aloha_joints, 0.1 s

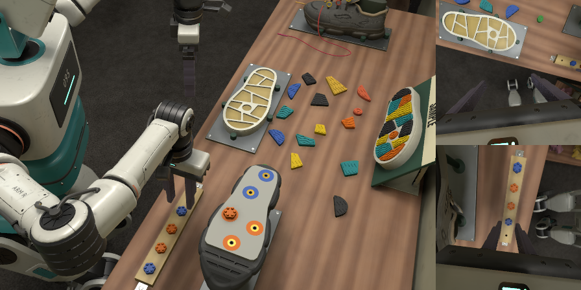R joints 113 44 -106 115 -75 84 0, 401 -175 69, 1 0 -100, -92 38 -1, 38. L joints 119 35 -94 100 -64 98 -114, 418 137 185, 0 0 -100, 0 -100 0, 128. Torso joints 241. Base. Camera 463 -767 897, 2 68 -74, 100 -1 2
[2.082, 0.606, -1.648, 1.749, -1.118, 1.707, -1.984, 1.00, 1.974, 0.772, -1.842, 2.008, -1.312, 1.469, 0.008, 0.30, 0.241, 0.000, 0.000, 0.000]

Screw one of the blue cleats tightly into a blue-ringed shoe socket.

[2.082, 0.606, -1.648, 1.750, -1.118, 1.707, -1.983, 1.00, 1.957, 0.775, -1.850, 2.014, -1.331, 1.452, 0.016, 0.30, 0.241, 0.000, 0.000, 0.001]
